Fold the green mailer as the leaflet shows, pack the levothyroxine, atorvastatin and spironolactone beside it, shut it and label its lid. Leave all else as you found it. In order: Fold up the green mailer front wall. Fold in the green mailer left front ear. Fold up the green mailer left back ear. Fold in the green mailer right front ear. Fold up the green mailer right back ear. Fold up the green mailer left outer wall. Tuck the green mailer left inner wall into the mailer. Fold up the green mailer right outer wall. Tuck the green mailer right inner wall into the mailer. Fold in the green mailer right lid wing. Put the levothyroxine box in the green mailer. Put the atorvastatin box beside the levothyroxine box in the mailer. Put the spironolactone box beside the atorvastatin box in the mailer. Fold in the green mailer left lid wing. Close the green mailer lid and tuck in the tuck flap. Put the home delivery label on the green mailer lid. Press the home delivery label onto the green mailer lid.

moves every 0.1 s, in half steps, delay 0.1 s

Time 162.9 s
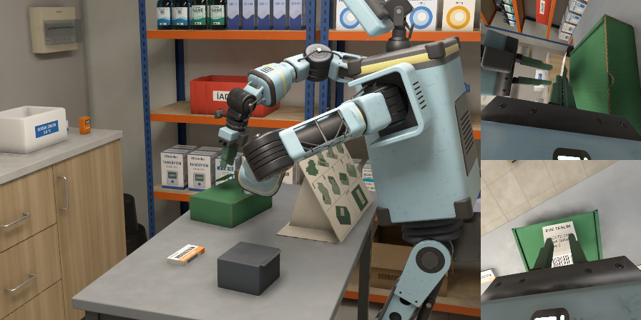C514 R490623730477596515555500584031e565545760 L502627717471520593506598481000e516584595

hold
hold
hold
R489534507 L509524499
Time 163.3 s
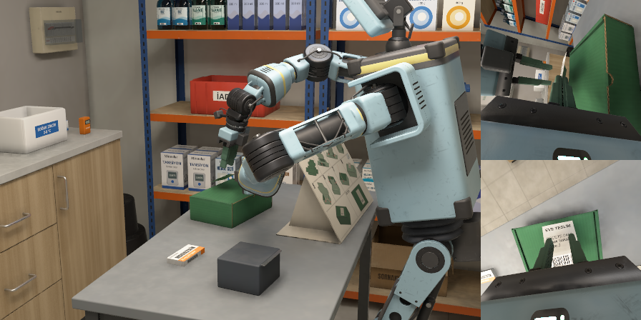C514 R490623731477596515555500584031e565545760 L502627717471521593506598480000e516584595

R478568513e490566492 L515546501
R484576509e491570495 L508536501
R494558504 L502508501
R502548501
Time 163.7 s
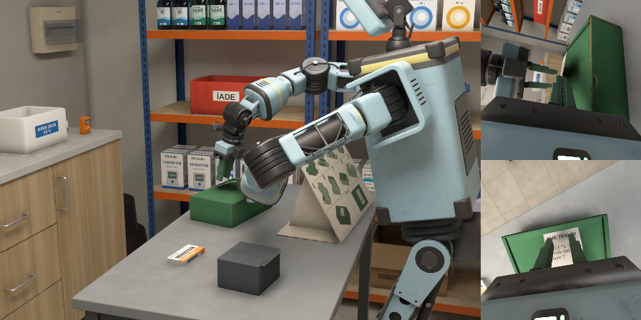C514 R487636733478596515555500584031e564556759 L503634717471520593506598481000e518588596

R501536498 L501498498500500500514
R500524500 L500496500
L503492497
L506490479
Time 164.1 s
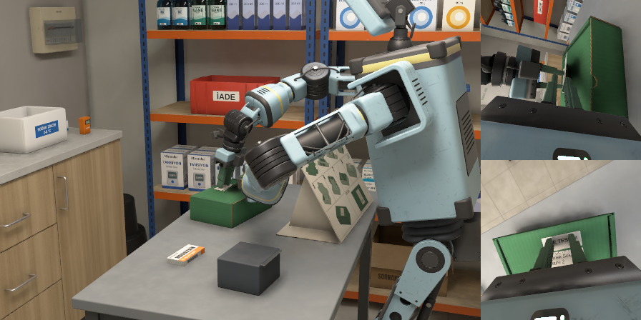C514 R487640732477596515555500584030e564560758 L504633717471521593506598481014e518588596

R503516499 L507480453
R514500492 L484452434
R528484483 L461426432
R536484477 L469444456
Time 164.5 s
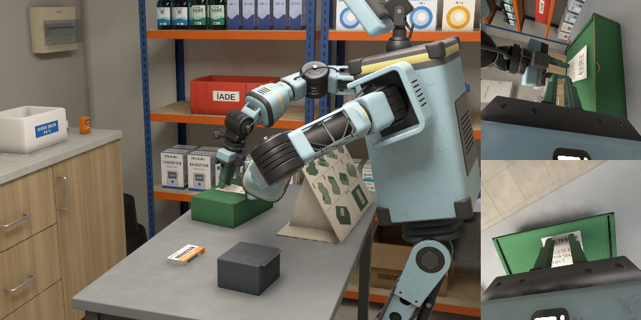C514 R490640730477596515555500584031e564557759 L501624704470521593507598480014e523580582

R538496478 L490480486
R525520486
R508524495e499518502 L499500502
R514500490e502508511
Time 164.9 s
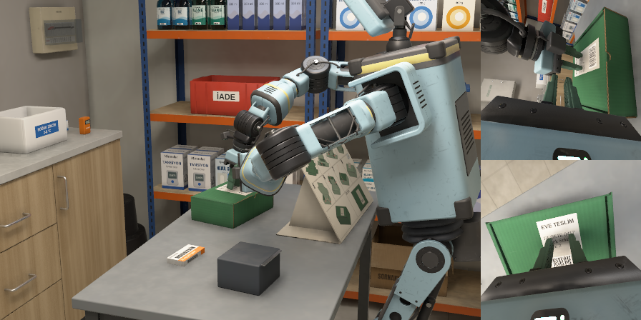C514 R495641727477596515555500584031e564555760 L500621702471521593507598481014e524579580

R526482482
R534482478
R537498475
R523520485
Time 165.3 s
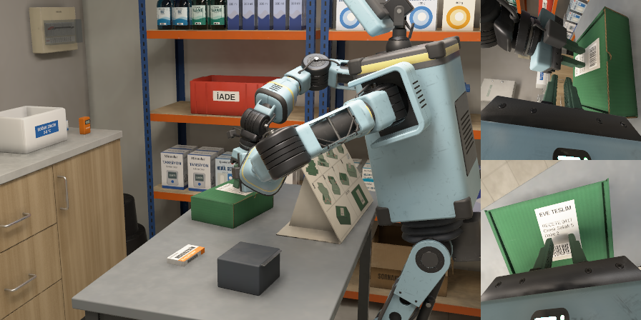C514 R502639723477596515555500584031e565553763 L500621702471520593506598481014e524578580

R508530495
R500522500
hold
hold
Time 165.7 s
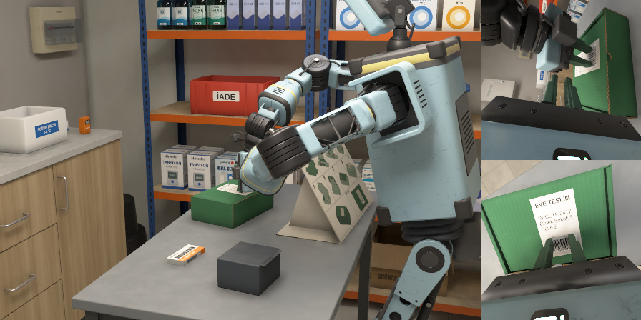C514 R503641722477596515555500584031e565554762 L500621702471520593506598481014e524578580

hold
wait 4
L496500500
hold
hold
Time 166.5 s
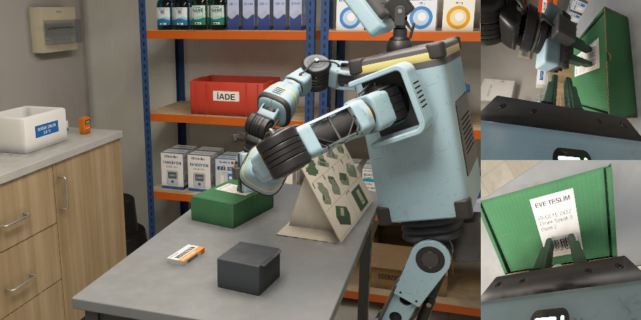C514 R503641722477596515555500584031e565554762 L500621702471520593506598481014e524579580

hold
R497476503500500500540 L476484478500500500540
R495442507 L456472458500500500540
R500438513 L459472461500500500540
R513466518 L476484474500500500535
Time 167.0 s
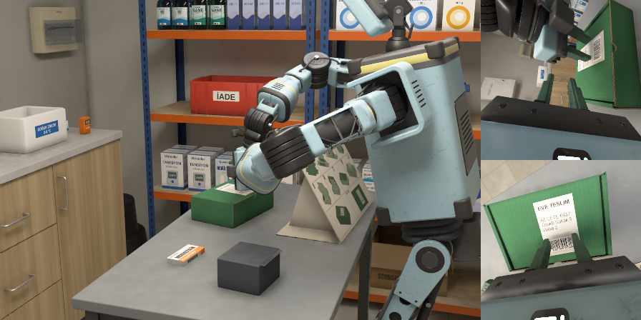C514 R502635723477596515555500584049e566550764 L495618698471520593506598481035e527577576

R516478525 L481490482
R516480525 L478490483
R514480525 L479490482
R518478526 L477488476
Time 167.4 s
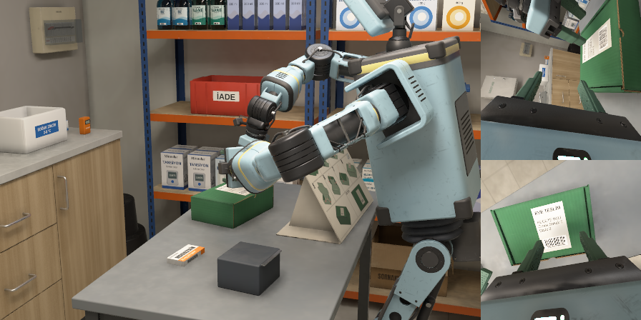C514 R506628728477596515555500584071e569544771 L489614692471520593506598481070e531578572

R523472534 L470482472500500500500
R525466541 L466478470
R523472536 L473482475
R513486518 L486494486
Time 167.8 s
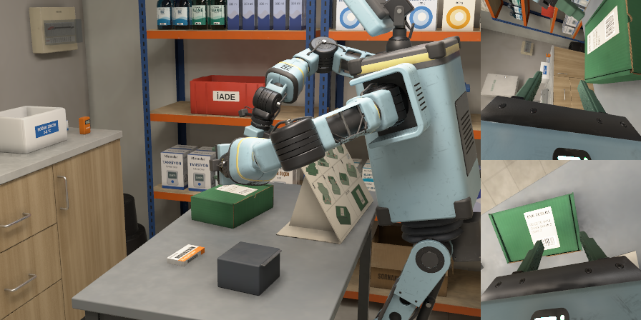C514 R510622735477596515555500584071e573539777 L484611687471520593506598481070e531570571

L498500495
hold
R500500500 L500500500
hold
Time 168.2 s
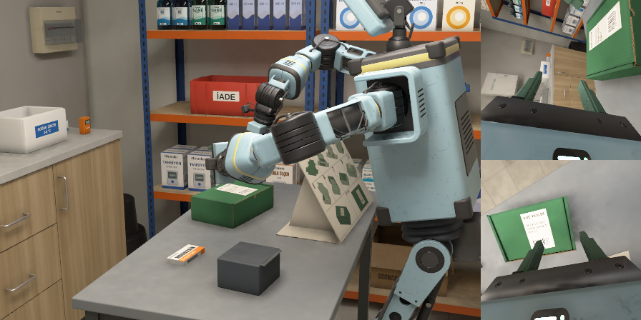C514 R512620737477596515555500584071e575538780 L482610685471521594507598481070e531568570

hold
hold
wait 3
L502502501
hold
